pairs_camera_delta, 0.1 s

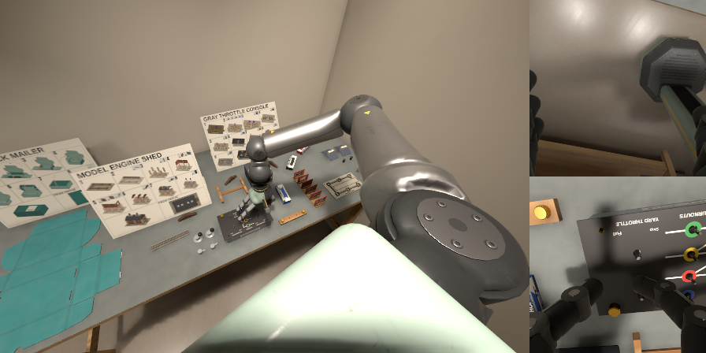R -14 132 753, 1 65 76, -93 29 -24, 24, tips 0 -22 145, 23 103 129, 0 20 147, -23 98 133. L -548 334 178, 0 66 75, 82 -43 37, 126, tips 0 76 145, 23 -74 147, 0 -74 147, -23 -74 147. Base. Head -34 49. Camera 739, 0 -66 -75

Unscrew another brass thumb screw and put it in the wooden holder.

R: position x=-50 y=+4 z=-3 rotation rx=+0.1 ry=+15.6 rz=+18.5 thumb thumb_x=+0 thumb_y=+0 thumb_z=+0 index index_x=+0 index_y=+0 index_z=+0 middle middle_x=+0 middle_y=+0 middle_z=+0 ring ring_x=+0 ring_y=+5 ring_z=-5 | L: position x=-1 y=+0 z=+0 | base forward=+0 left=+0 turn_left=+0.0
